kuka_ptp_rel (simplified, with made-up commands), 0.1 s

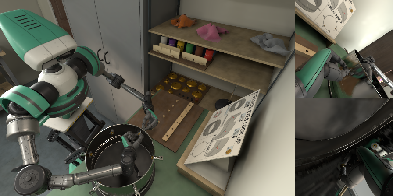R joints 65 46 -75 85 144 -71 153, 468 -31 117, 23 97 0, -82 19 -54, 4, tips 18 33 106, 18 58 108, 6 45 63, -10 42 57, -22 42 52. L joints 22 32 -31 94 120 -39 10, 484 9 118, -24 -97 1, -97 24 2, 0, tips 15 -39 124, 16 -53 125, 6 -45 63, -10 -43 56, -22 -42 51. Torso joints 345. Base. Camera 671 -489 833, -24 69 -68, 94 33 0

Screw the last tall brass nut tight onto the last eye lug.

R: PTP_REL {A1 0.20, A2 0.68, A3 0.05, A4 1.26, A5 -1.34, A6 1.10, A7 -0.85}
R: GRIP(5.3)
R: SET_thumb({thumb_x 0.1, thumb_y -1.2, thumb_z 0.1})
R: SET_index({index_x -0.1, index_y 1.0, index_z -0.2})
L: PTP_REL {A1 2.26, A2 2.56, A3 -2.98, A4 0.88, A5 -0.49, A6 1.36, A7 5.52}
